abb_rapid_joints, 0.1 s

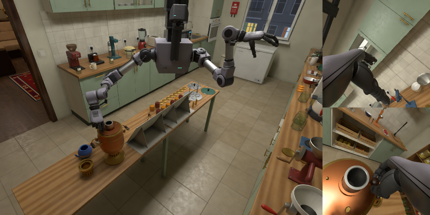R joints 7 57 94 67 -64 -17, 498 -534 332, -1 -1 -100, 95 32 -2, 18, tips 15 32 123, 22 67 125, 5 64 124, -11 40 61, -27 37 56. L joints 72 17 118 137 110 165, 511 433 867, 27 67 -69, -50 -51 -69, 96, tips 15 12 123, 26 -105 124, 5 -106 125, -16 -106 122, -40 -102 103. Torso joints 609. Base. Camera 1431 -247 1117, -83 10 -55, 10 99 4
T_ROB_R: MoveAbsJ [7.0,56.6,93.7,67.1,-64.3,-17.1], vmax, fine, tool0;
T_ROB_R: g_MoveTo 18.3;
T_ROB_R: Set_thumb [14.5,32.2,123.2];
T_ROB_R: Set_index [22.2,66.5,124.5];
T_ROB_R: Set_middle [5.0,64.5,124.4];
T_ROB_R: Set_ring [-11.4,40.0,61.3];
T_ROB_R: Set_little [-27.1,37.4,55.7];
T_ROB_L: MoveAbsJ [72.4,17.3,118.3,136.7,109.7,164.5], vmax, fine, tool0;
T_ROB_L: g_MoveTo 96.0;
T_ROB_L: Set_thumb [15.0,12.0,123.1];
T_ROB_L: Set_index [25.9,-105.4,124.4];
T_ROB_L: Set_middle [5.0,-106.2,125.3];
T_ROB_L: Set_ring [-16.1,-106.3,121.7];
T_ROB_L: Set_little [-39.7,-102.0,103.2];
Set_torso [608.8];
Set_base [0.0,0.0,0.0];

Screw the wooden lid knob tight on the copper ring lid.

T_ROB_R: MoveAbsJ [2.3,53.6,100.9,45.6,-62.6,14.4], vmax, fine, tool0;
T_ROB_R: g_MoveTo 3.8;
T_ROB_R: Set_thumb [16.0,42.8,120.0];
T_ROB_R: Set_index [21.3,61.2,123.0];
T_ROB_R: Set_middle [5.0,59.6,122.8];
T_ROB_R: Set_ring [-11.4,39.9,59.7];
T_ROB_R: Set_little [-27.1,37.9,53.7];
T_ROB_L: MoveAbsJ [72.5,17.2,118.2,136.6,109.6,164.5], vmax, fine, tool0;
Set_base [-0.2,0.1,0.0];
